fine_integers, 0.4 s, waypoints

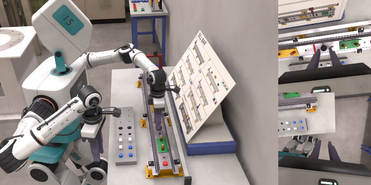R 343 -358 217, 0 0 -100, 0 -100 0, 31. L 525 -30 117, 0 0 -100, 24 -97 0, 38. Base. Camera 648 -1070 982, -16 82 -55, 98 18 -3
34330,-35827,21695,31415,75,0,3064,52477,-2959,11731,-31180,-3813,31,3846,0,0,0

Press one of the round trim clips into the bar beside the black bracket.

35162,-37194,21392,31407,73,-6,3064,41789,-10835,6867,-31167,-3782,53,3846,-14,-2,1
